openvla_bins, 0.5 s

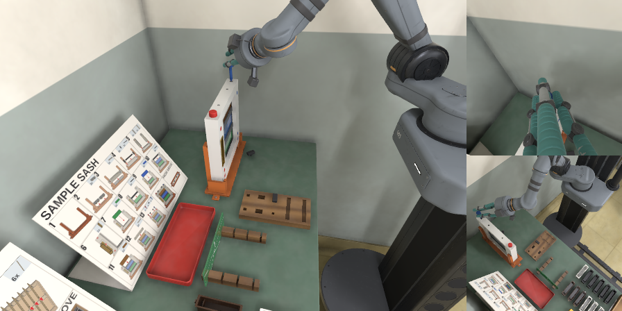R -10 -321 914, -40 -14 91, 65 -74 17, 27. Base. Camera 1468, -3 -77 -64

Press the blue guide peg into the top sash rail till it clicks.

128 134 133 127 129 129 0 128 128 128
